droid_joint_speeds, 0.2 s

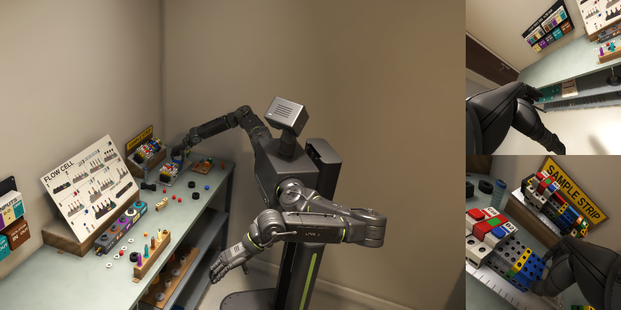R joints 65 94 -97 80 75 -24 35, 404 -652 61, 2 2 -100, 84 -53 1, 25, tips 13 13 104, 12 64 105, 6 38 53, -9 35 47, -18 35 43. L joints 51 121 -40 118 109 -57 7, 362 465 351, 0 0 -100, -100 0 0, 81, tips 13 10 103, 18 -89 104, 3 -90 105, -11 -90 102, -24 -88 86. Torso joints 730. Base. Camera 589 1232 1193, -22 -84 -49, -97 21 8

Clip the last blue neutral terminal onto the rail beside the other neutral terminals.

[-0.03, -0.02, -0.02, -0.04, 0.02, 0.04, -0.01, 0.87, 0.000, 0.000, 0.000, 0.000, 0.000, 0.000, 0.000, 0.000, 0.000, 0.000, 0.000, 0.000, 0.000, 0.000, 0.000, -0.01, -0.01, 0.02, 0.00, -0.01, 0.00, 0.02, 0.00, 0.000, 0.000, 0.000, 0.000, 0.000, 0.000, 0.000, 0.000, 0.000, 0.000, 0.000, 0.000, 0.000, 0.000, 0.000, 0.000, 0.000, 0.000, 0.00]
